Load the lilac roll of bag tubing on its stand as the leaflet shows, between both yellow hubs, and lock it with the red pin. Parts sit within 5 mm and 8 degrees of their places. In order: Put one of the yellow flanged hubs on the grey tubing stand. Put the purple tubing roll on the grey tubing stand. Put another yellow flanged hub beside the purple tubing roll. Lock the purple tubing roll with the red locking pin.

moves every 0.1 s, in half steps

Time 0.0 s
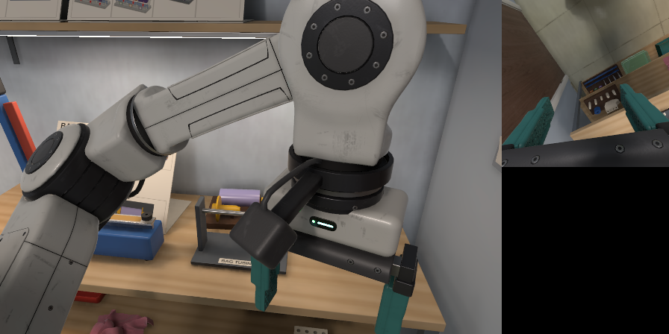C525 R512566304500600500412500547094e448546338

hold
B501500500
B505500500
R500500500 B510500500
B514500500
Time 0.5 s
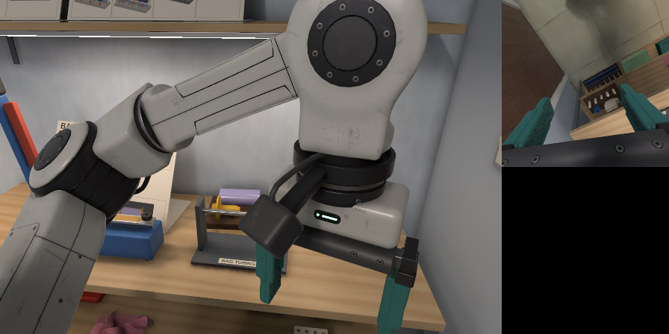C525 R514566307500600500412500547094e449546340

B518500500
B522500500
B527500500
B530500500
B533500500
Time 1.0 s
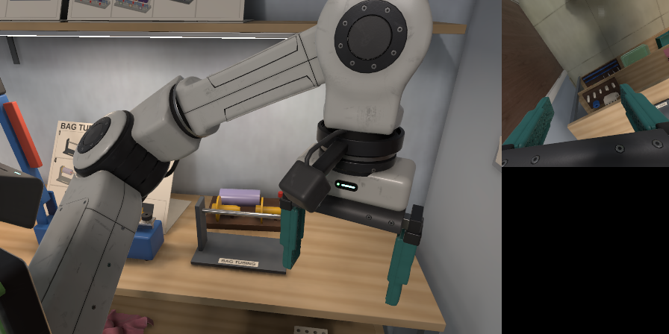C525 R520566319500600500412500547094e455546352

B536500500
B538500500
B539500500
B539500500
B540500500
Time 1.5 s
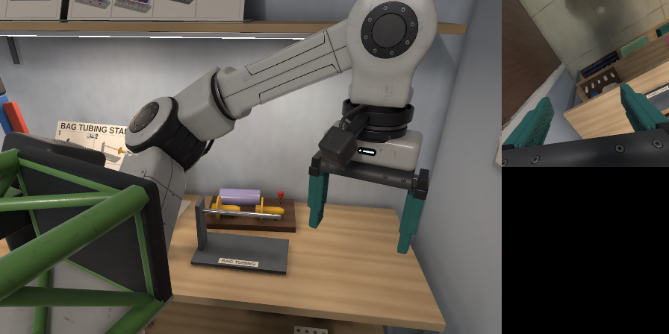C525 R530566338500600500412500547094e465547371

B540500500
B539500500
B538500500
B536500500
B533500500
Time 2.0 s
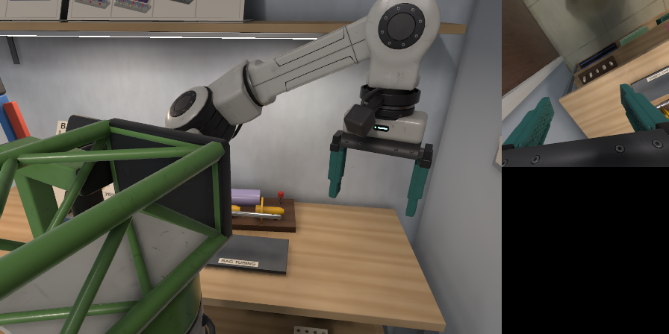C525 R540566357500600500412500547094e475547390

B529500500
B526500500
B523500500
B519500500
B514500500
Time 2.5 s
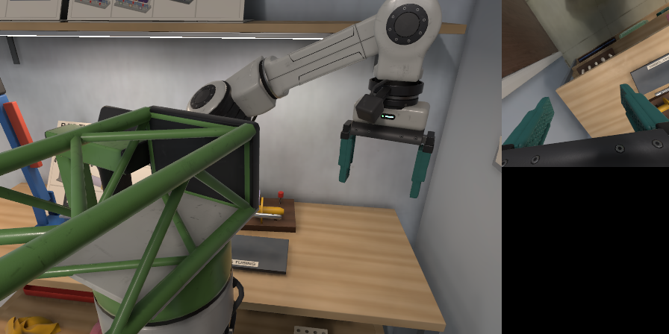C525 R546566368500600500412500547094e482547402

B509500500
hold
hold
hold
hold
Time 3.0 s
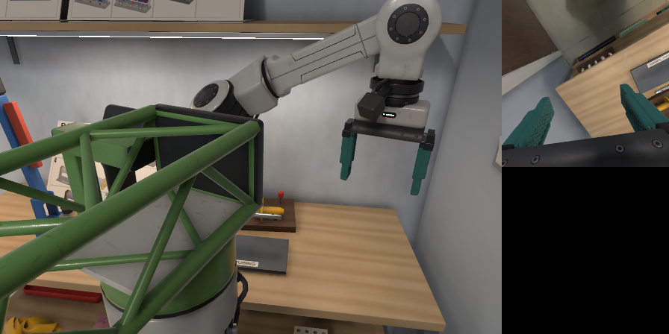C525 R547566370500600500412500547094e483546404

R493504508500500500460
R487512521500500500460
R483514526500502500460e472512507
R490508515
R496502505500500500462
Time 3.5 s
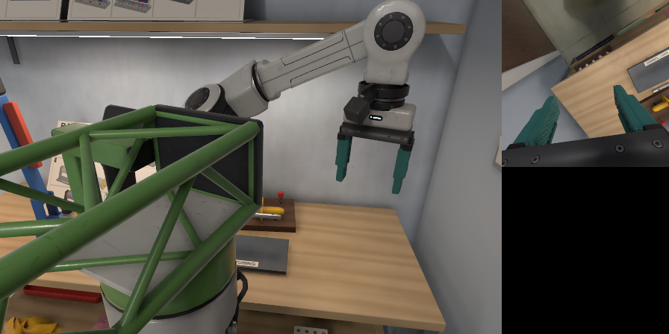C525 R545568374500600500412500548073e479549405

hold
hold
hold
hold
hold
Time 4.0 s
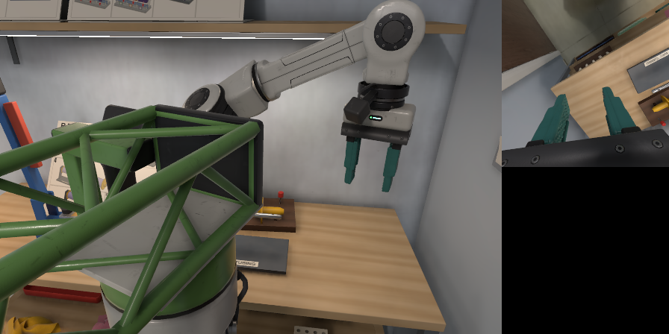C525 R544568374500600500412500548048e479549405

B500499504
B500496514
B499491528
B499487542
B499484553
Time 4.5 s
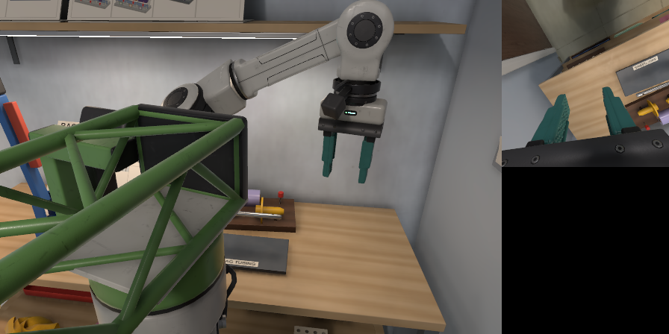C525 R535568382500600500408500538048e468549406

B499481561
B499480567
B499479569
B499479567
B499481562
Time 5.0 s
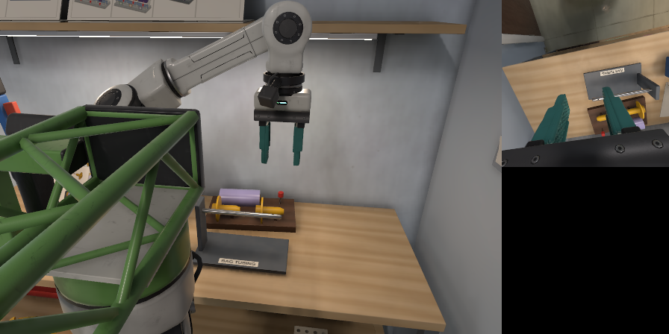C525 R508568397500600500401500514048e438549404

B499484553
B499488541
B499492527
B500496513
hold
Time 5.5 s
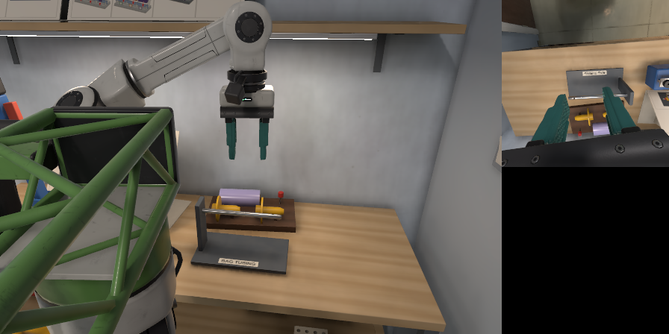C525 R495568402500600500400500503048e422549400

hold
hold
hold
R500510500 B500500500
R500526502500502500500
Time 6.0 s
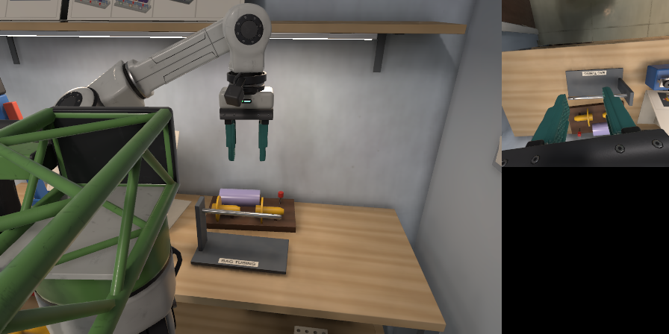C525 R495570402500600500400500503048e422549400

R499548510498508500500e486526507
R497566522496518500500e482532507
R492572540492538500500e482528505
R489570559488558503500e488514501
R488564569486568505500e500510504
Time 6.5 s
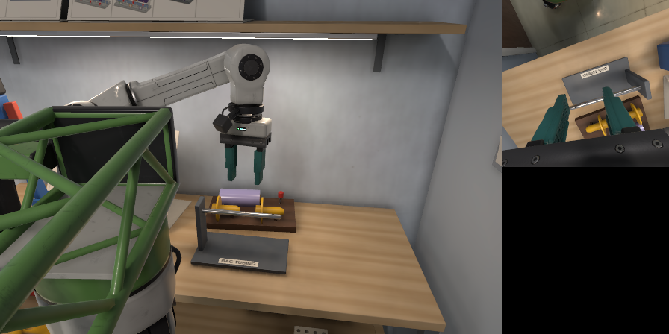C525 R493588412497600493406500535048e418556402

R486560575486570507500e512508509
R484558579488570509500e523514517
R484556583490570509500e531508518
R482556585491570511500e535512520
R482556587493570512500e541504518
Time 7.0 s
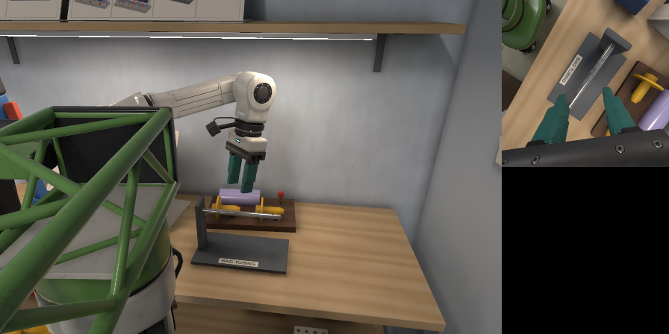C525 R489603434482598488447501585048e425559406

R483558589495570514500e543502516
R483556589499570514500e541510518
R483556589499566512500e535520518
R484558587501556512500e533526518
R486554579503540510500e529528517
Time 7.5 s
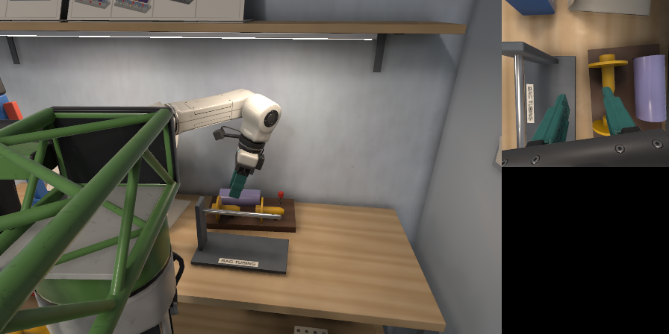C525 R485619458467594499501501600048e435563411

R489548569502524506500e525530515
R492534548e518520509
R498522530
R501508514
hold
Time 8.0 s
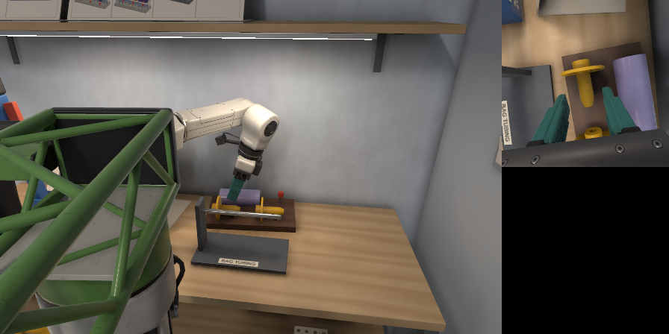C525 R483626467465594502508500600048e440568413

R500498500
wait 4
R500498500
hold
hold
hold
R498508498
R494520498
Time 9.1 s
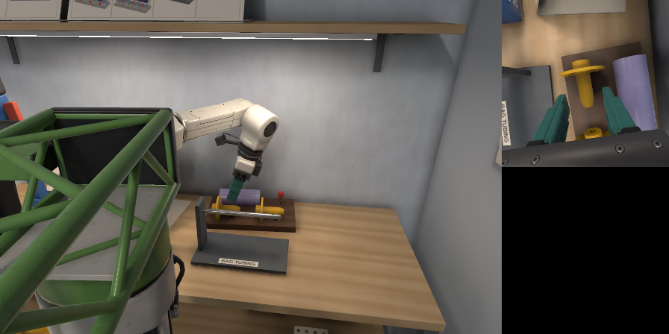C525 R483627467465594503507500600048e439568413

R486542499
R480556499
R480556501
R482546501
R488534499
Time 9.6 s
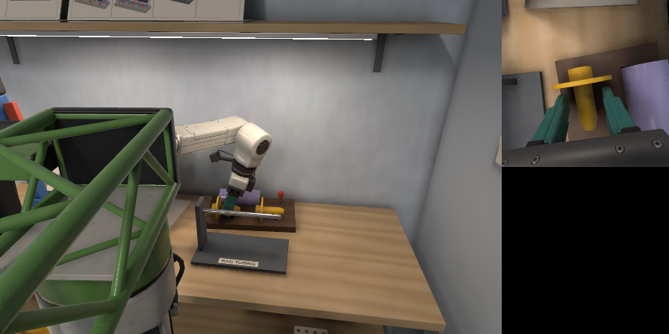C525 R478640467465594503507500600048e435575414

R492526498e492506498
R496512500
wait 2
R500500500500500500460
R500500500500500500460
R500500500500500500460
R500498498
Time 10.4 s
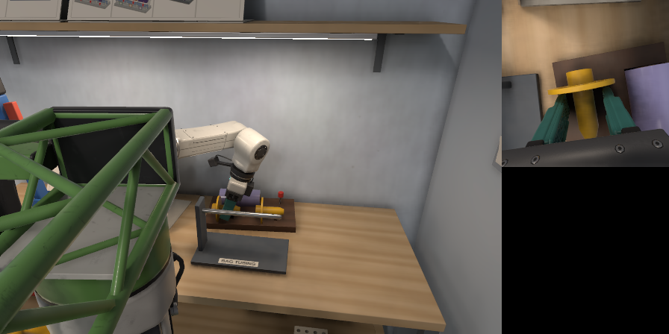C525 R477643467465594503507500600048e434576414

hold
R500498500500500500460
R500500500500500500466
R500500500
hold
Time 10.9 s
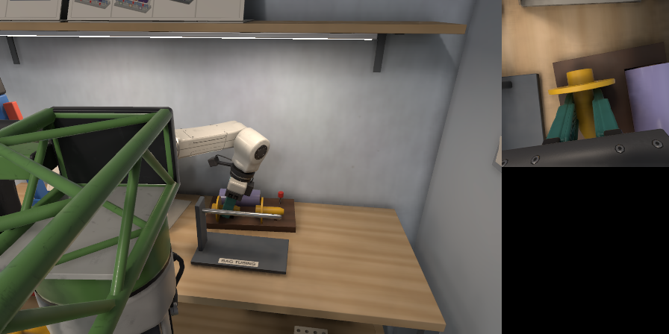C525 R477643467465594503507500600024e434576414

hold
hold
hold
hold
hold
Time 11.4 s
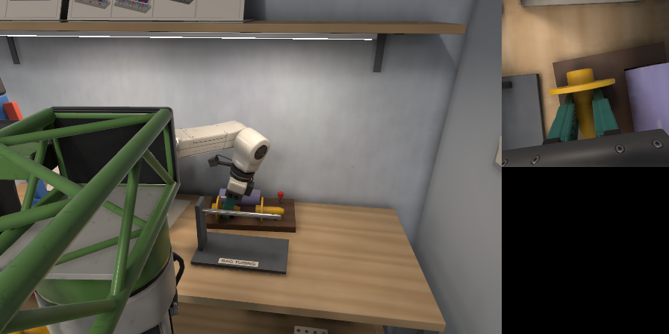C525 R477643467465594502507500600024e434576414

hold
hold
hold
hold
hold
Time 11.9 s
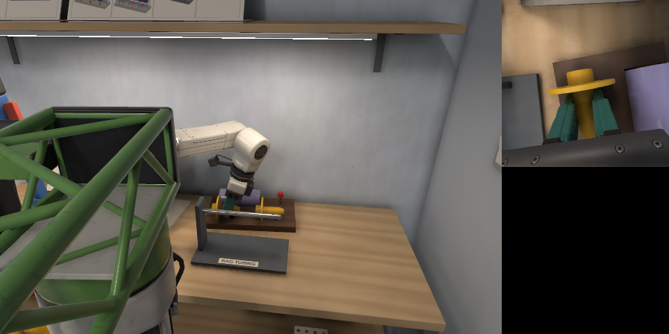C525 R477643467465594502507500600024e434576414

hold
R498490500
R500476500
R506454498
R514438493
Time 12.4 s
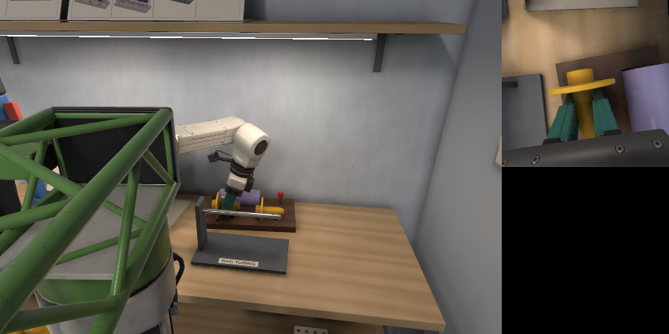C525 R478638467465594503507500600024e434574413

R535432480500502500500
R556434469500504500500e530462498
R574444462500504500500e542468502
R582454460e550476503
R586464460500504500500e556484505
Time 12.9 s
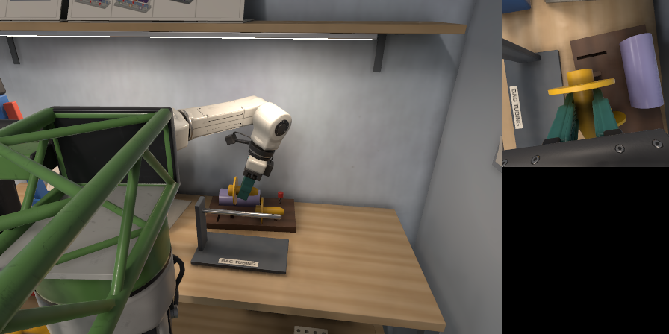C525 R493622459466594504510500600024e443566413

R590470457e560486503
R592480457498504500500e566490503
R592488455e568496503
R590496451500504500500e564502501
R585502446e560504499
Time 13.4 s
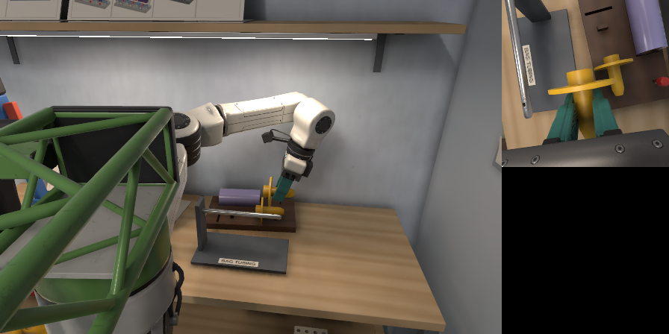C525 R517617447466594505513500599024e460564414

R575508434500504498500e550506499
R560514427e532506498
R534518424e514502499
R510520429500502500500e498486496
R495516448e490484497
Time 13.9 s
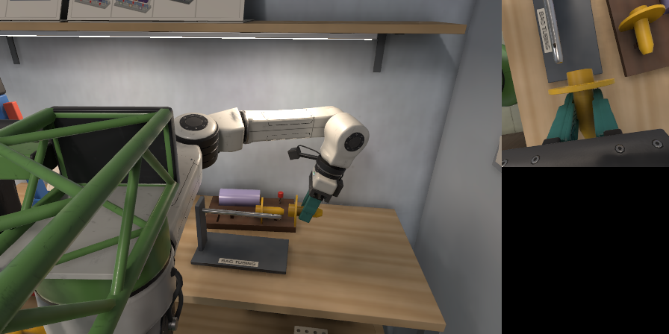C525 R529622428466594506516499599024e467563413

R492508466e488492499
R493504484e492498500
hold
hold
R500498500
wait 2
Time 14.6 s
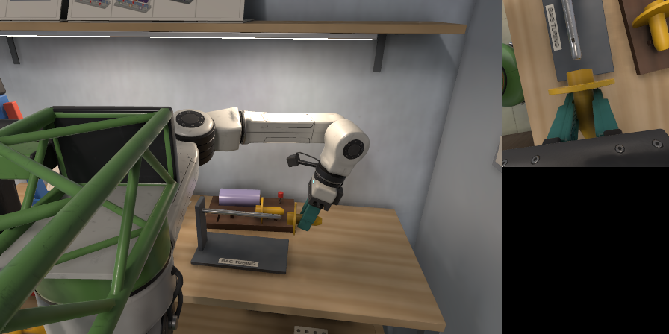C525 R528623424466594506516500599024e466562413

R492498500
R482498503500498500500
R478498503
R478498503
R478498503
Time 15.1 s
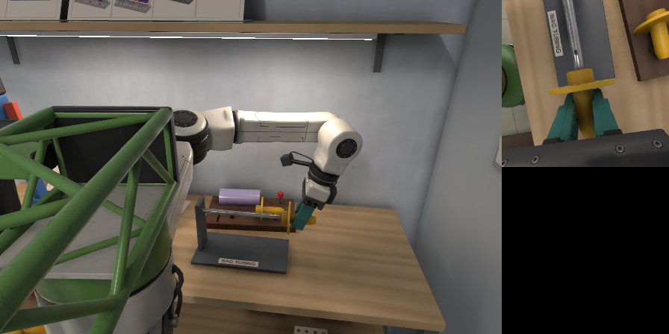C525 R524623425467594505515500599024e462562413

R472498503
R458500504
R442500507e446490495
R428498510498500502500e435488491
R422498510e429490490
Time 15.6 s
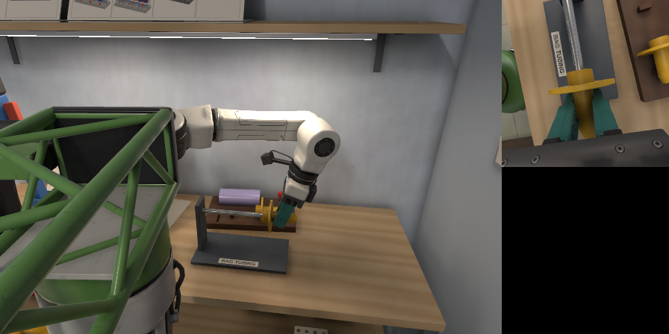C525 R512623427466594505515500599024e450560412

R420498510e425492486
R420498510e425494484
R418498510e425494480
R420498510e429494478
R422498510e433496475
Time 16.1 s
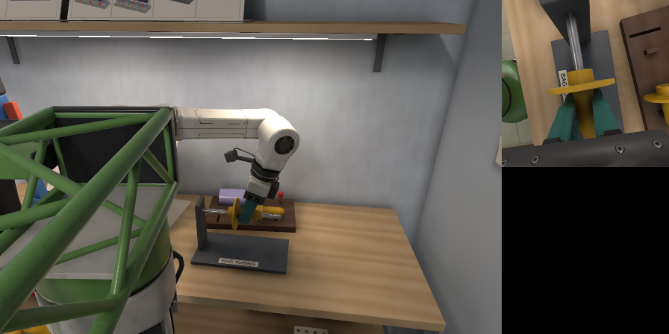C525 R490623430466594505515500599024e430559408

R426498510e439498475
R442498507e453496478
R460498506
R474498503
R482498503
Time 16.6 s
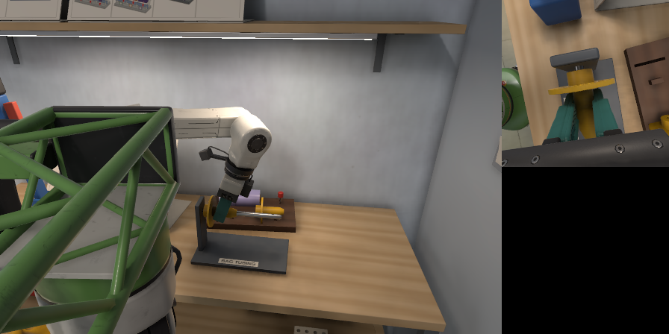C525 R476623432466594505515500599024e418558403

R492498500
hold
hold
R498500500500500500519
hold
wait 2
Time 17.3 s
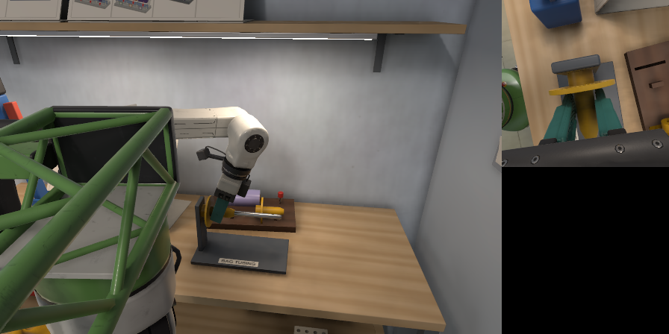C525 R475623432466594505515500599034e417558402

hold
hold
R504492498
R508480498
R514462499500500500525
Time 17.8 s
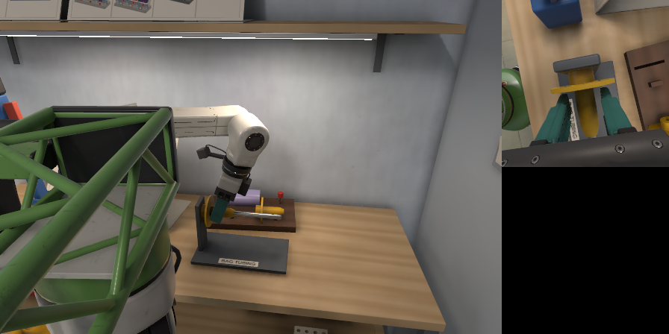C525 R476621432466594505515500599043e418558402

R520444501e518468495
R527440513502500496500
R528452537506498492500
R525476565509496488500
R525498589511496483500e519516515
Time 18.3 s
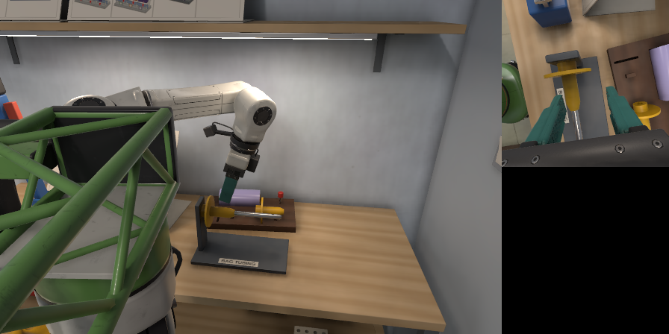C525 R482609440471595508514496599063e423553403

R521518605511496481500e519528519
R518530609511496483500e519538523
R516540607513496483500e521544525
R513546605513498483500e523546525
R509546602511498487500e529546525
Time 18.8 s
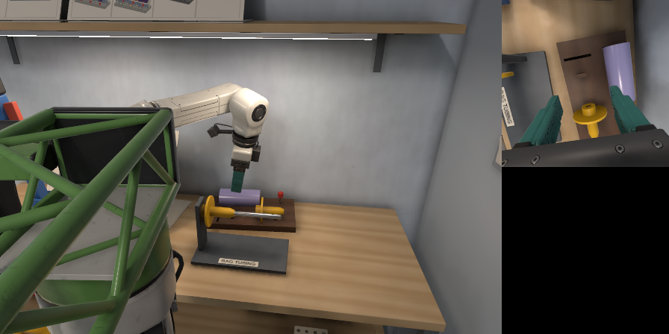C525 R487617467486598516509485599068e429563409

R509544594508498492500e537540522
R506538574506498494500
R505526550
R501514528
hold
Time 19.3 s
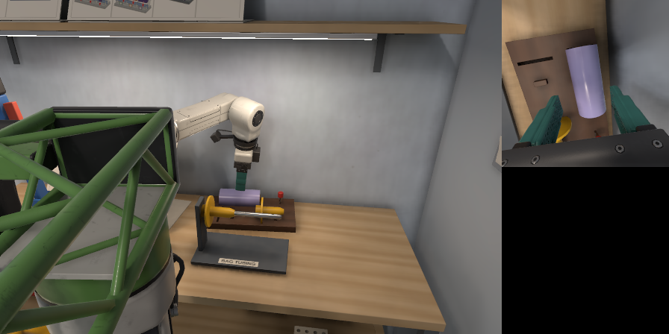C525 R489625484491598519507482598068e438571413

hold
R500498500
hold
R500504502
R498516502
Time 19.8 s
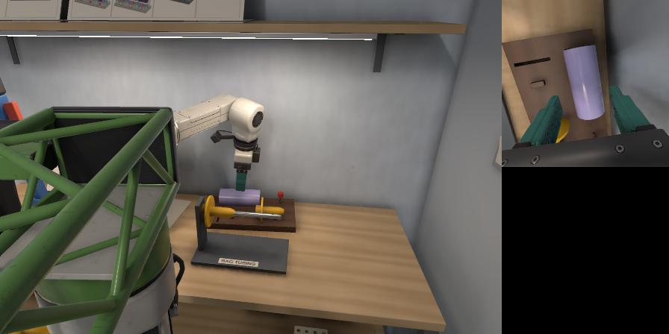C525 R489626485491598520507481598068e438571413

R496534506500502500500
R495552510
R495560512
R497556512
R497544510
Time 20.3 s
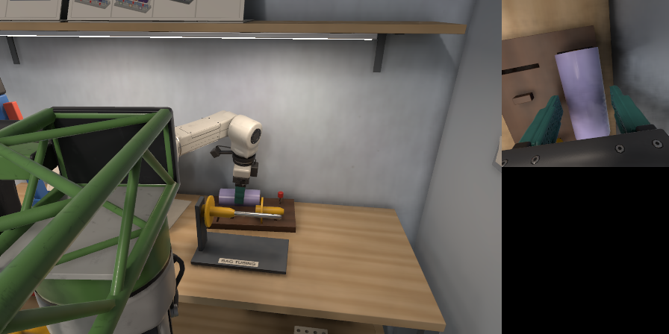C525 R488639488491598519508481598068e438579415

R498532506
R498518502e502504502
R500506502502500502500
hold
hold
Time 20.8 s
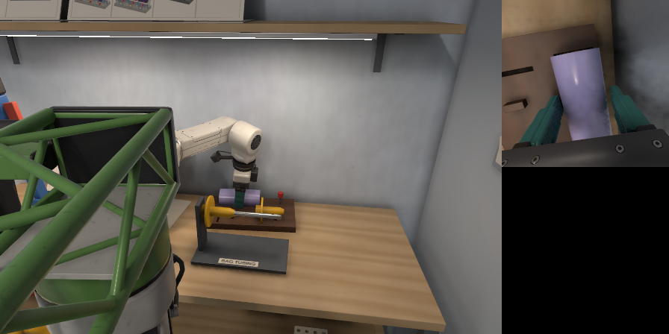C525 R488643488490597520508481598068e439581415

R500500500500500500460
R500500500500500500460
R500500500500500500460
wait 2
R500500500500500500460
R500500500500500500490
R500500500500500500490
R500500498500500500490
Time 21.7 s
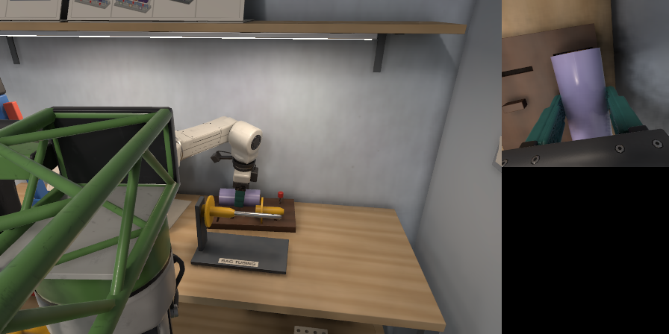C525 R488643489490598520508481598058e439581415

hold
hold
R500500500
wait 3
R500488500
R500474498
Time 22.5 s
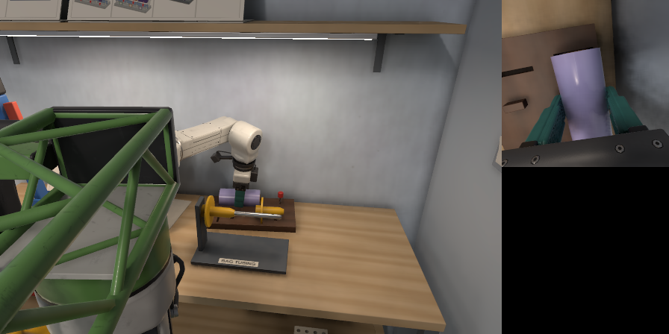C525 R488643488490598520508481598058e439581415

R504448494
R511428487
R527418473498502500500
R542420458496502500500e514450493
R557430447494502500500e524452495
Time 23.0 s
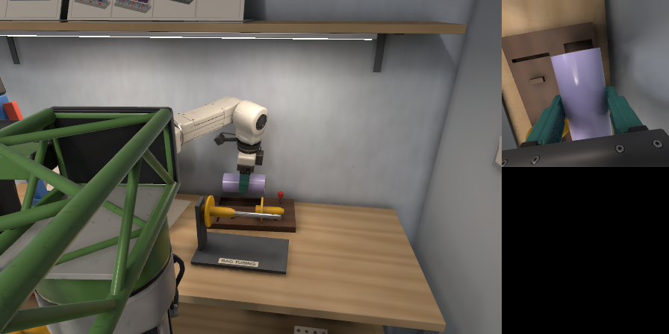C525 R493625483490598519509482598058e440571414

R567440442492502500500
R573456436492504500500
R577468432492504500500
R576480430492502500500
R578488428492502500500e540488500
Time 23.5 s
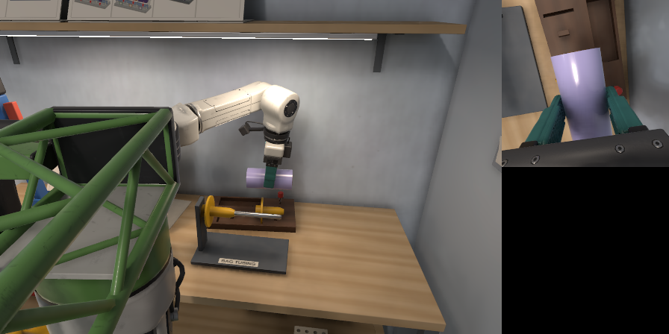C525 R512615466490599512511489599058e449565414

R576496426492504500500e540490500
R574502424492504500500e540500502
R570508422492502500500e540504502
R568510418492502500500e540506502
R558514415492504500500e534508502
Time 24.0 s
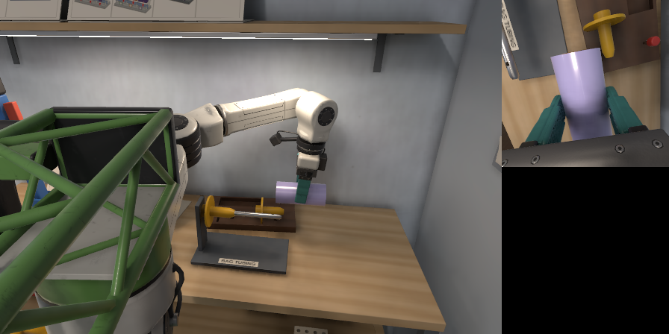C525 R531616445490599506514496599058e459565414

R546516412492504500500e522508501
R520518415e500506502
R496516426e482506503
R483510449498500500500e476502501
R484506469e480498499
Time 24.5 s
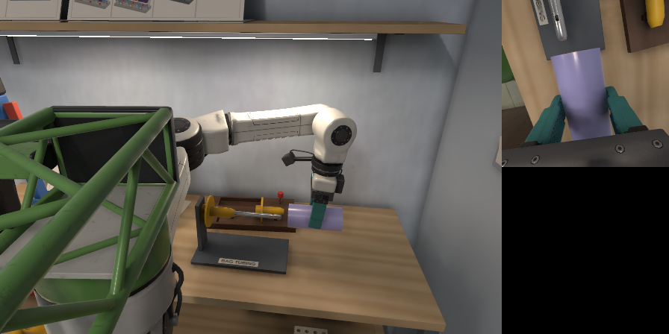C525 R535620425489599503515499599058e459566414

R491500486
R498498496
R500498500
hold
R498498500
R490498501
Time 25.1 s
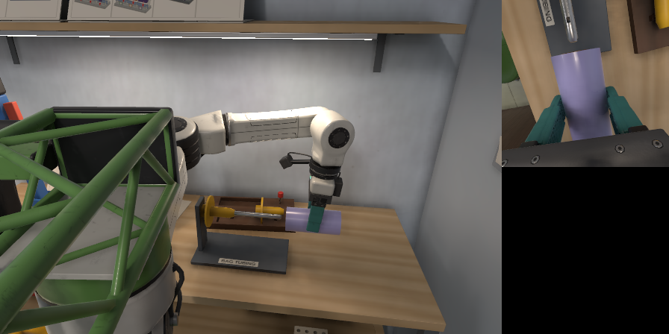C525 R534621423489599502515500599058e458566414

R476496503
R458496508
R442498509500500502500
R426498510e431494491
R418498510e423496488
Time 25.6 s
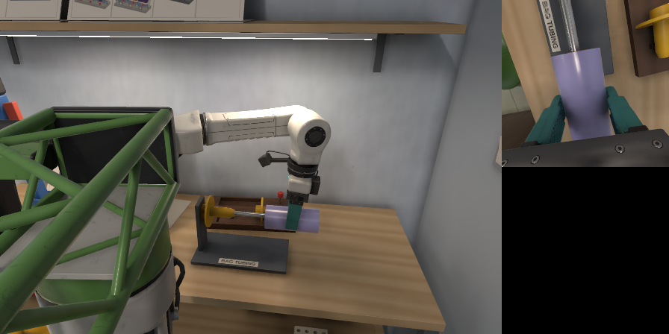C525 R519621425489599502515500599058e446566414

R417498512e421498484
R421498512e427498482
R434496509
R448496507
R460498504
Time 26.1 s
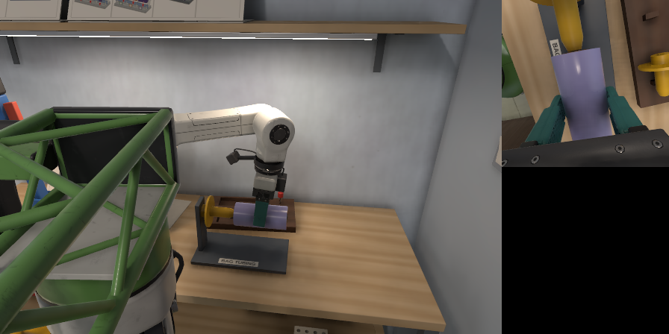C525 R501621428488599502515500599058e428566410

R462498506
R456498506
R450500507e455498480
R454498506e463496482
R464498506e469500486
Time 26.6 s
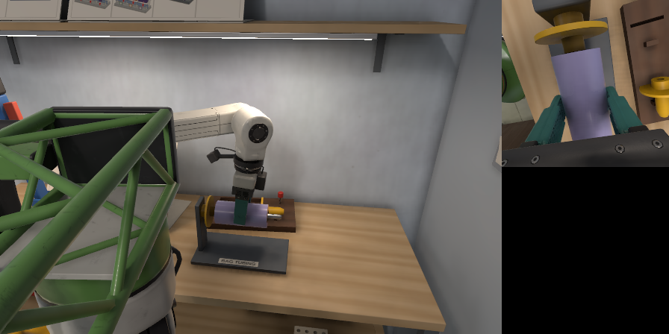C525 R490621430488599502515500599058e418566405

R474500503e477502489
R480500501e484500491
hold
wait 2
R498500502500500500519
hold
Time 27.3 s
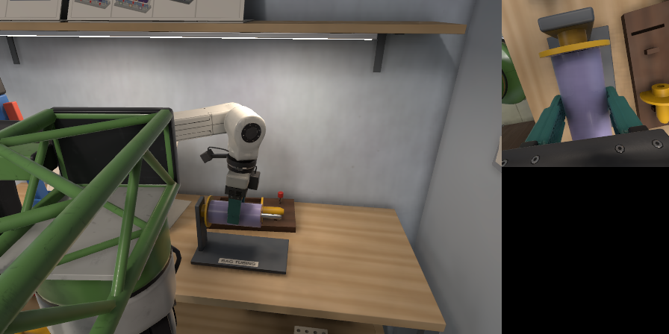C525 R487621430489599502515500599058e415566404

hold
R498500500
hold
hold
R500498500
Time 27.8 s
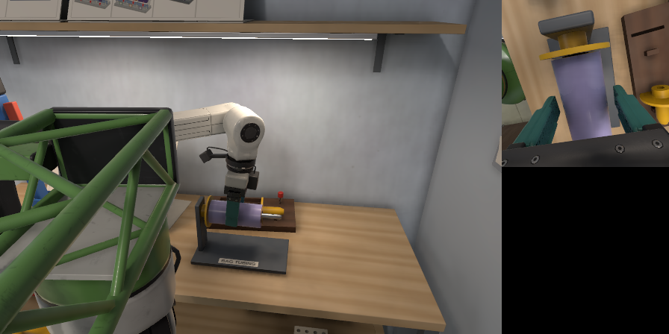C525 R486621431489599502515500599077e415566404

R502488500
R502476500
R506454498
R508438500500500500478
R510438507e516466497
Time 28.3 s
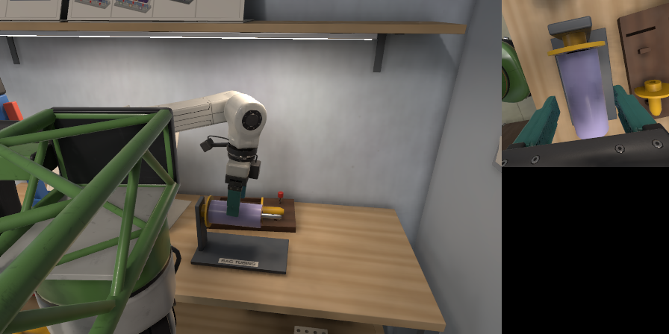C525 R488612431489599502516500599077e416562403

R513452519500498498500e516474499
R518476541500496494500e524492509
R523498563498494492500e531512518
R524522579500494492500e537524526
R526540583500494492500e539534528
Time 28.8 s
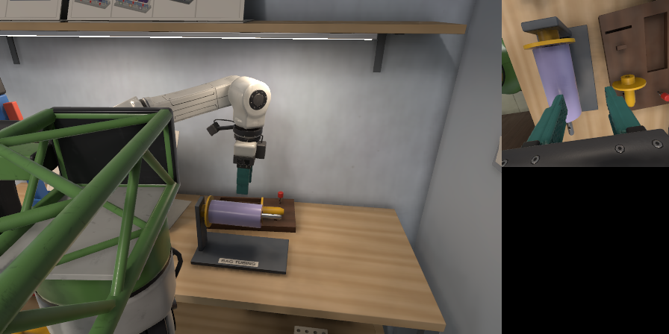C525 R493607443494600500512500599055e424562406

R526554583500496492500e539542528
R524560577502496494500e539544526
R519560567502496496500e537540522
R517556557502498496500e535532518
R512540541e523526511
